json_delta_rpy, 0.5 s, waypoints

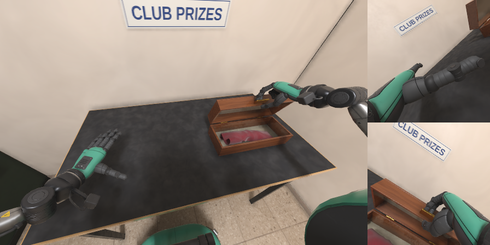R 491 -428 225, 40 15 -90, 91 4 41, 20, tips 15 30 125, 24 65 126, 7 65 125, -10 40 66, -21 39 60. L 438 200 64, 48 -19 -85, -80 31 -52, 96, tips 123 -8 35, 27 -143 96, 5 -153 102, -18 -145 97, -40 -123 85. Base. Camera 140 -17 517, 69 -16 -70, -19 -98 3

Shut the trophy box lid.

{"right": {"position": {"x": -72.3, "y": -5.5, "z": -52.3}, "rotation": {"roll": 3.6, "pitch": -18.8, "yaw": 5.6}, "thumb": {"thumb_x": 0.4, "thumb_y": 0.1, "thumb_z": 0.2}, "index": {"index_x": 0.4, "index_y": -0.3, "index_z": -0.1}, "middle": {"middle_x": -0.1, "middle_y": -0.4, "middle_z": 0.2}, "ring": {"ring_x": 0.2, "ring_y": -0.1, "ring_z": 0.2}, "little": {"little_x": 0.4, "little_y": 0.1, "little_z": 0.3}}, "left": {"position": {"x": -0.1, "y": 0.0, "z": 0.2}, "thumb": {"thumb_x": 0.1, "thumb_y": 0.1, "thumb_z": 0.0}, "index": {"index_x": 0.0, "index_y": 0.1, "index_z": 0.1}, "middle": {"middle_x": 0.2, "middle_y": -0.1, "middle_z": 0.1}, "ring": {"ring_x": 0.0, "ring_y": -0.2, "ring_z": -0.1}, "little": {"little_x": 0.1, "little_y": 0.1, "little_z": 0.1}}, "base": {"forward": 0.0, "left": -0.1, "turn_left": 0.0}}
